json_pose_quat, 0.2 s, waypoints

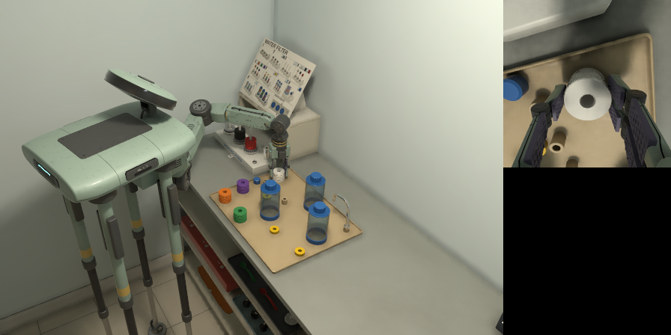R 682 -152 44, 0 0 -100, 87 -50 0, 52. Base. Camera -608 -1247 1243, 59 57 -57, 70 -71 0
{"arm": {"position": [0.682, -0.152, 0.044], "rotation": [0.001, -0.866, -0.500, 0.001], "gripper": 0.052}, "base": [0.000, 0.000, 0.000]}

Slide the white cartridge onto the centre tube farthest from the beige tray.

{"arm": {"position": [0.682, -0.150, 0.052], "gripper": 0.046}}
